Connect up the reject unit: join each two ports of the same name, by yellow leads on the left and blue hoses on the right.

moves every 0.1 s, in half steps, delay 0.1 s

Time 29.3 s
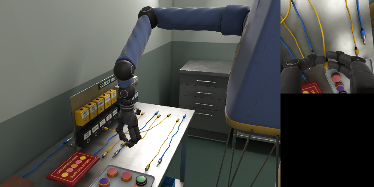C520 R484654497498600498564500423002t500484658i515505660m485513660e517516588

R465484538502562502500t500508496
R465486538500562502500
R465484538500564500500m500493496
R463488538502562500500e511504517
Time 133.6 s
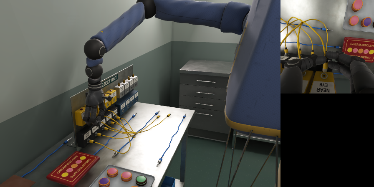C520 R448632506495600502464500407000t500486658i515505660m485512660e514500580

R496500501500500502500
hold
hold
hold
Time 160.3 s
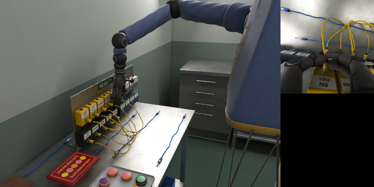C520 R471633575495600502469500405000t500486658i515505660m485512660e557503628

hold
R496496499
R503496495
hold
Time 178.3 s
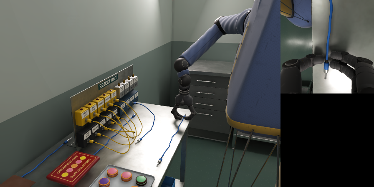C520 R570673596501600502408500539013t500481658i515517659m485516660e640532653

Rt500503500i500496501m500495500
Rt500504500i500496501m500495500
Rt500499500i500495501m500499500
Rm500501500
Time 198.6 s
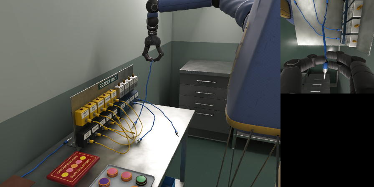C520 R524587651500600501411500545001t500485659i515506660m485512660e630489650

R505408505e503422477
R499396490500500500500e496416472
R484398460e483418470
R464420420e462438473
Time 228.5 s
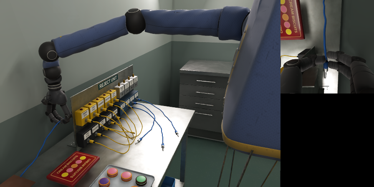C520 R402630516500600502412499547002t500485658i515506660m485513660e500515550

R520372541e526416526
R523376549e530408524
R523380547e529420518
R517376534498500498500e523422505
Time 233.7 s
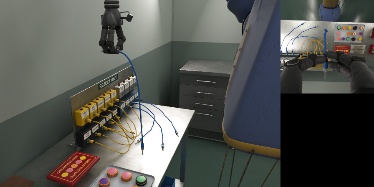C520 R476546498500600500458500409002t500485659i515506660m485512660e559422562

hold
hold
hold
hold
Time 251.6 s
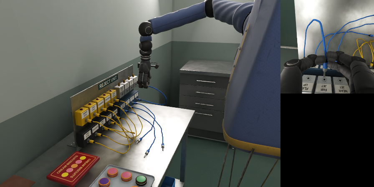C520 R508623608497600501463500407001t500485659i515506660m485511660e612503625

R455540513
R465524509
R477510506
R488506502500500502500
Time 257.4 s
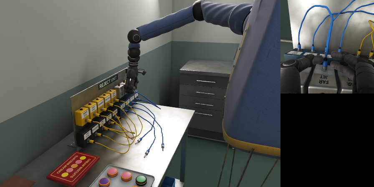C520 R488631616492600503466500406022t500477659i515521660m485521660e596507623

R556448471e552480507
R568462454500492498500t500501500
R571478437499480496500t500501500
R559502420499464496500
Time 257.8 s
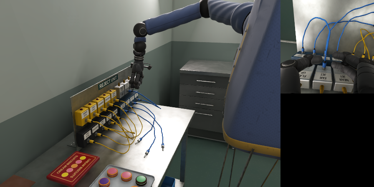C520 R498622610491600503468500405025t500475658i515523660m485523660e607503625

R543522407498452498500
R534534400497446496500e494508501
R531536396499444496500e480506499
R531534396500442498500e475508498
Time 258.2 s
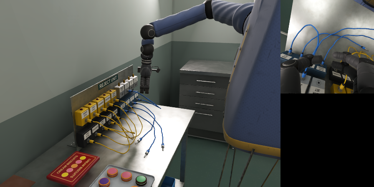C520 R509626592493600500499500400024t500476658i515523660m485523660e610505625

R531534398498444498500e478512499
R534534400498444498500e469514496
R534534400500444498500e459514494
R529534399500444498500e450512493
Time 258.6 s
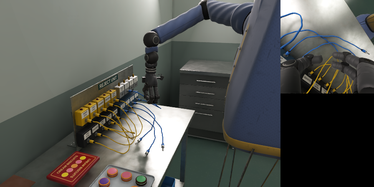C520 R515634571495600498541501409024t500476658i515523660m485523660e603506624

R529536399500444498500
R531534396498444498500
R531534398498446498500
R532534400500444500500e426524479
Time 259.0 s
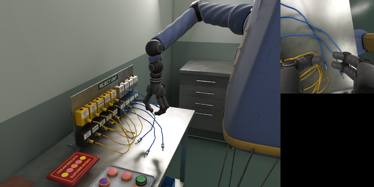C520 R522642549497600497575500434024t500476658i515523660m485523660e589509622

R532538400500442500500e415524472
R529548409500442500500e417534470
R521554426500446500500
R515554453500456500500e468562489
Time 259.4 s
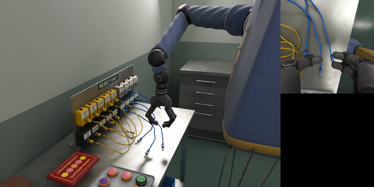C520 R528651529499600497596500471024t500476658i515523660m485523660e570514616

R509544478500468500500e505570503
R505528493500482500500
R504514497500490500500
hold
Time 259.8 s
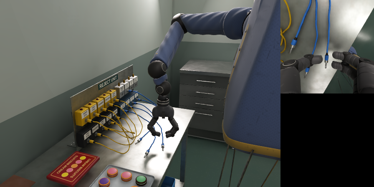C520 R530661523500600497600500496024t500476658i515523660m485523660e565526613

hold
hold
R500498498
hold
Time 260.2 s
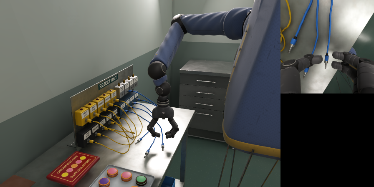C520 R530662522500600497600500498024t500476658i515523660m485523660e564527613

hold
R501516496500504500500
R503534493500508500500
R503540493500508500500
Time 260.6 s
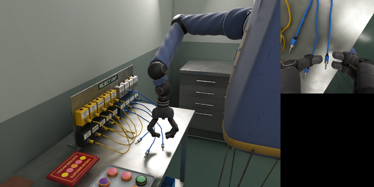C520 R530663522500600497600500497024t500476658i515523660m485523660e564528613

R501534496
R501530496
R501524496
R502512498
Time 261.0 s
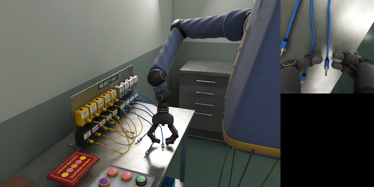C520 R530672522500600497600500493024t500476658i515523660m485523660e564534612

hold
R502500498i500500501
hold
Rt500503501i500497501m500496501
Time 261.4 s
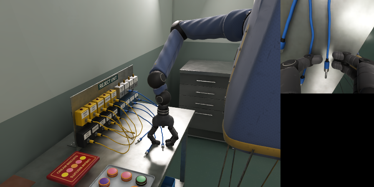C520 R530673522500600497600500493024t500476658i515523659m485523660e564535612

Rt500504501i500496501
Rt500504500i500496500m500495500
Rt500504500i500495500m500495500
Ri500495500m500495500
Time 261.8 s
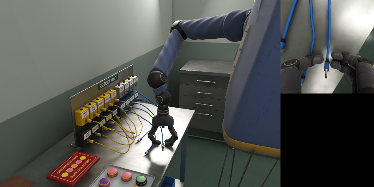C520 R530673522500600497600500493017t500479659i515519660m485519660e564535612

Rt500503500m500495500
Rt500503500i500496501m500495500
Rt500504500i500496501m500495500
Rt500499501i500496501m500499500
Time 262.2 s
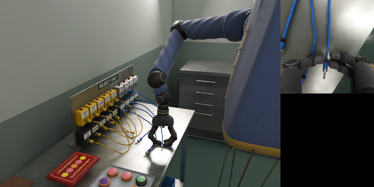C520 R530673522500600497600500493009t500483658i515514660m485513660e564535612

Rt500498500i500495500
Ri500495500m500501499
Ri500495500
Ri500495500
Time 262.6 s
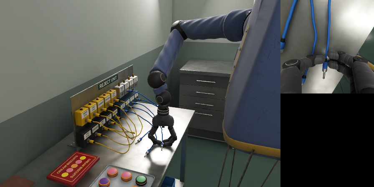C520 R530673522500600497600500493006t500482658i515509660m485513660e564535612

Ri500496500
Rt500502500i500501500m500499500
Rt500504499i500500499m500497499
Rt500506498i500498498m500496498
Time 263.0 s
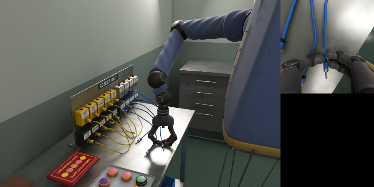C520 R530673522500600497600500493006t500481658i515506660m485514660e564535612

Rm500496498
R502498498t500505498
R502488498i500496499
R502474498m500496498
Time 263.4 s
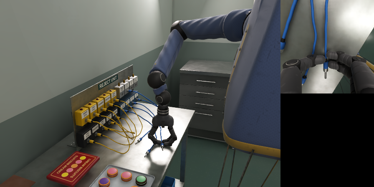C520 R530673522500600497600500493004t500484658i515507659m485513660e564535612

R502454498e509466509
R502440498t500505498e509458507
R501440496m500495498e509460505
R499452496e509470505
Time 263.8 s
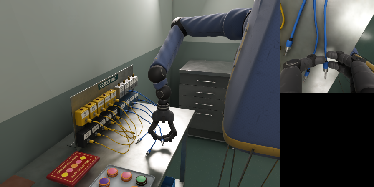C520 R530665522500600497600500493003t500484658i515506660m485513660e565529613

R500472498e509482505
R500490498
hold
hold
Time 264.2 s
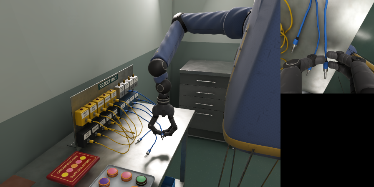C520 R530658522500600497600500493003t500484658i515506660m485513660e565525613

hold
hold
R507476509500508500500t500507497i500494497m500494498
R515452522500516500500t500508496m500494497
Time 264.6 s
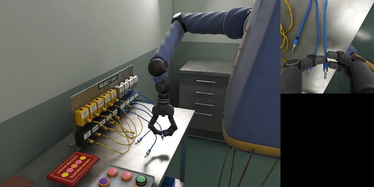C520 R530658522500600497600500493003t500484658i515506660m485512660e565525613

R524422539502524500500m500493497
R528404550502530500500i500493497e590436531
R530392554502534500500e608432532
R531388556502536500500e615434527
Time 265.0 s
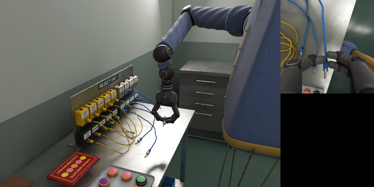C520 R535641531499600497596500474002t500484658i515506660m485512660e579515619

R529388558502536498500t500508496e623442524
R526392563502536498500e624452518
R521398574502540498500e625466512
R512406583502544498500
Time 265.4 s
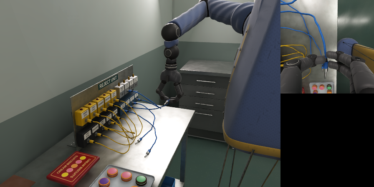C520 R541618545498600498586501448002t500485659i515506661m485512660e605502624

R502418593501548496500
R495428600503550495500
R489440593504544497500
R490452580504538497500e550486497
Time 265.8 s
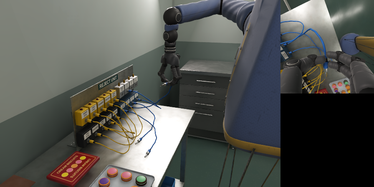C520 R541601566499600499563499422002t500485659i515506661m485512660e627500625

R491456574504536497500e537468492
R489454576504538499500e535464491
R487456579502538500500e529466490
R482462586502542500500e521468491
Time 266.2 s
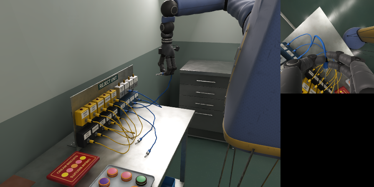C520 R539592583499600499539499408002t500485659i515506661m485512660e636494624

R473472601504550497500e505476495
R460488611504556497500e486484498
R447510609502558498500e466490501
R442534598502556500500e454496503
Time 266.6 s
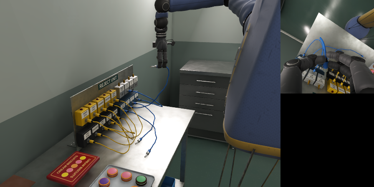C520 R532589605500600499503499400002t500485659i515506661m485512660e637488623

R443562581504550499500
R454582557504540499500
R467598533504528499500
R474604516504518501500e456532506
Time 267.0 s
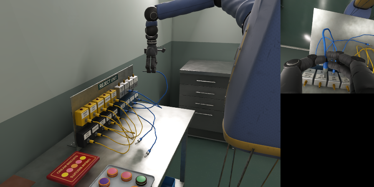C520 R521603622502600498469499405002t500484659i515506661m485512660e625488623

R475604508502514502500e448530504
R467592507502510502500e444530502
R455578511
R449558514501502504500e441542501
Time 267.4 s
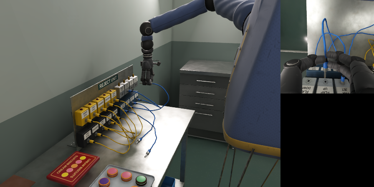C520 R514624625503600499460500408001t500484659i515505661m485512660e613494624

R455536511e458548502
R469520507e472542502
R482510503e486530502
R490504501e490524501
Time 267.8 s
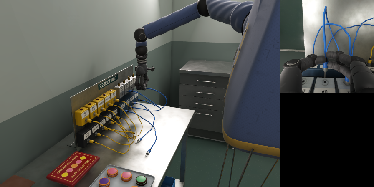C520 R505632628502600499459500409001t500484659i515505661m485512660e604501624

Re494514501
R498498498
hold
R499498496
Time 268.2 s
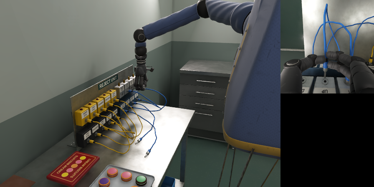C520 R504632629501600499459500409001t500484659i515505661m485512660e603503624

hold
hold
hold
R498494500503498506500
R492494501505496509500
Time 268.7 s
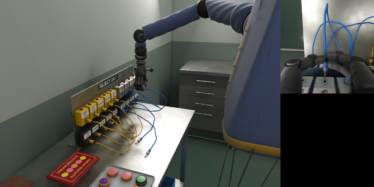C520 R504633629501600499459500409001t500484659i515505661m485512660e603503624

R490494501505496507500
R484494502
R484496502500500502500
R488498502
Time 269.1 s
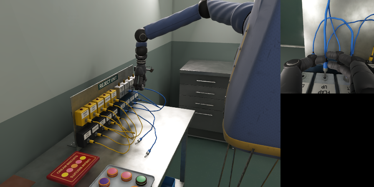C520 R502632630496600502461500408001t500484659i515505661m485512660e604504624

Ri500493496m500493497
hold
hold
hold
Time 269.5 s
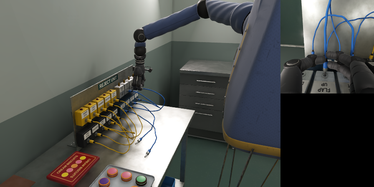C520 R500632631496600502461500408001t500484659i515505661m485511660e604504624

hold
R492496501
R484496504
R481496505
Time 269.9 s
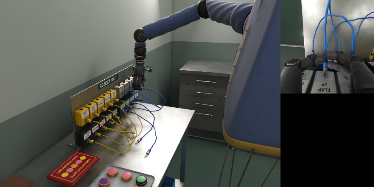C520 R499632631496600502461500408001t500484659i515505661m485511660e603504624

R481496505
R486498502
R490496501
hold
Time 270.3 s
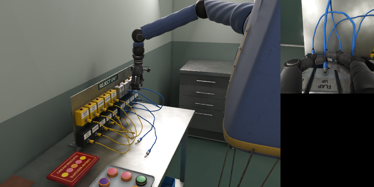C520 R497632632496600502461500408001t500484659i515505661m485511660e600504624

hold
hold
R484494502
R479494505
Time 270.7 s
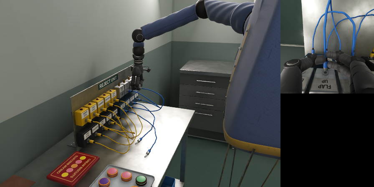C520 R497633632496600502461500408001t500484659i515505661m485511660e600504624

R475494508
R479496505
R484494502
R488494502
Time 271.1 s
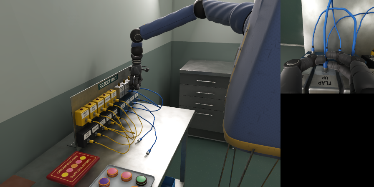C520 R495633633496600502461500408001t500484659i515505660m485511660e597504623

R498494498
R507494495
R507496495
hold
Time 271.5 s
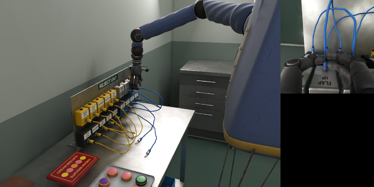C520 R495632633496600502461500408001t500484659i515505660m485511660e598504623

R503494493
Rt500507496i500495497m500495498
Rt500507497
Rt500507496
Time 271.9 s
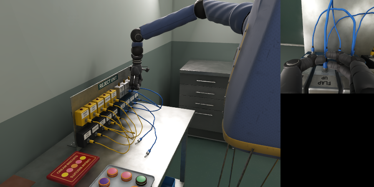C520 R495632633496600502461500408001t500484659i515505661m485511660e599504624

hold
Rt500504497i500500498m500499499
Rt500497499i500510499m500506500
Rt500493499i500516499m500511500
R505494495t500492500i500515500m500511500
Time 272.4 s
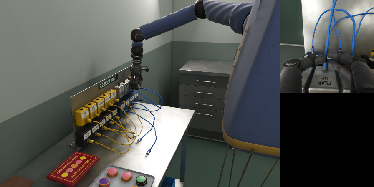C520 R495632633496600502461500408007t500483658i515511660m485514660e599504623

R507478495i500509500m500507500
R515460492e512484500
R534448483i500501500
R554446470500498500500
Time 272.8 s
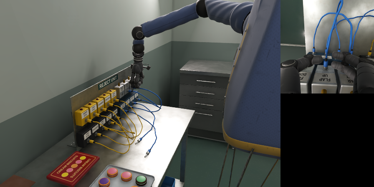C520 R498627632496600502461500408024t500476659i515522660m485523660e602502624

R565458448500492498500
R560472424500484498500t500501500
R534490404500474498500e520494501
R512504391498466498500
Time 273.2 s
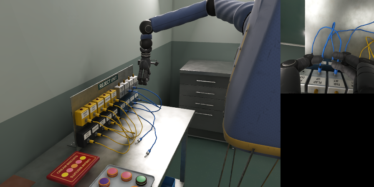C520 R510620619495600502469501405024t500476659i515523660m485523660e615501625

R503510384498464498500
R503512384498464498500
R503510386498462498500e463496495
R503510386498462498500e457492494
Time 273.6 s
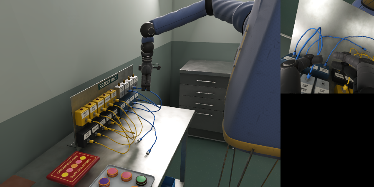C520 R510622595496600501496501400024t500476659i515523660m485523660e612500625

R503510386498462500500e450496491
R503512386498464500500e448500492
R503514386498464500500e442502488
R501518387498462500500e431502484
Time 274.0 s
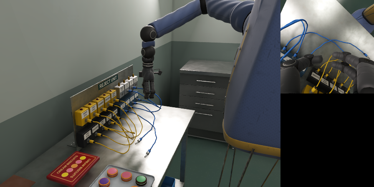C520 R511625571496600500523501403024t500476659i515523660m485523660e600498623

R504524388498462498500
R502528391498464500500
R502536393500464500500
R503542396500464500500e413522472
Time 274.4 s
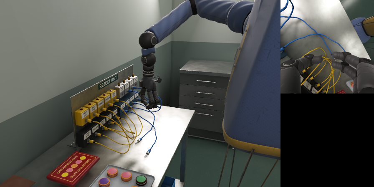C520 R511632548497600499549500413024t500476659i515523660m485523660e583498619

R505548396498462500500e412526469
R505548398498462500500e412534463
R503548398498464500500e409536457
R502550403498464500500
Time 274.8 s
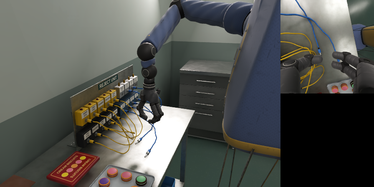C520 R512642526498600498572500430024t500476659i515523660m485523660e561503610

R503558411498462500500
R503564425500464500500
R503560453500470500500
R503548477498480502500e484536490
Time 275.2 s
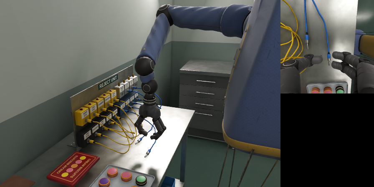C520 R512656509499600498588500452024t500476659i515523660m485523660e542513599

R503530493498488502500e498520500
R502514498e503514506
R500504498500498500500
hold
